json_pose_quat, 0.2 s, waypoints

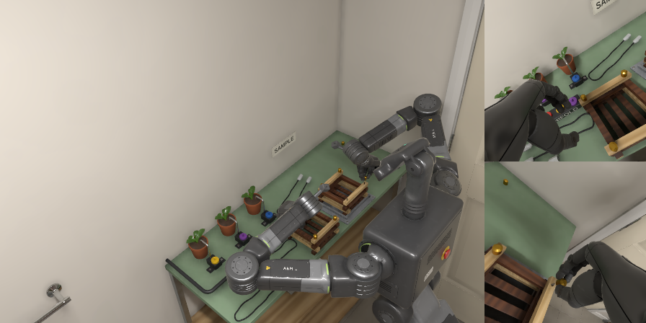R 343 -309 129, -1 1 -100, 0 -100 -1, 7, tips 15 34 125, 23 55 125, 6 57 126, -10 42 58, -21 41 52. L 376 81 163, -1 -17 -98, -100 5 0, 40, tips 15 -19 125, 24 -74 125, 7 -74 125, -10 -41 66, -21 -39 59. Base. Camera -375 939 1391, 59 -51 -63, -71 -70 -10
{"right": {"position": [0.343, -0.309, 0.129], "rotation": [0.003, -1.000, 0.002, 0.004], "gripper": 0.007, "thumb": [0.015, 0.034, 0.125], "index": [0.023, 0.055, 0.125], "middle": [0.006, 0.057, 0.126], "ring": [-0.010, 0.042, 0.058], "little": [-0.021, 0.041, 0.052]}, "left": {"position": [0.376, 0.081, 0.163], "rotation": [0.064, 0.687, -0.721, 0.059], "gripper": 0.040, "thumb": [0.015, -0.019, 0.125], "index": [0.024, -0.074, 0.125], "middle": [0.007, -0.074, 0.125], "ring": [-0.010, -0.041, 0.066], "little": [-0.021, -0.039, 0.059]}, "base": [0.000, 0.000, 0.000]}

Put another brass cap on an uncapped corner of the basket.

{"right": {"position": [0.346, -0.308, 0.124], "rotation": [0.005, -0.999, 0.002, 0.042], "gripper": 0.000, "thumb": [0.014, 0.041, 0.122], "index": [0.023, 0.053, 0.125], "middle": [0.006, 0.052, 0.123], "little": [-0.022, 0.042, 0.052]}, "left": {"position": [0.377, 0.081, 0.162], "rotation": [0.065, 0.687, -0.721, 0.059], "little": [-0.021, -0.040, 0.059]}}
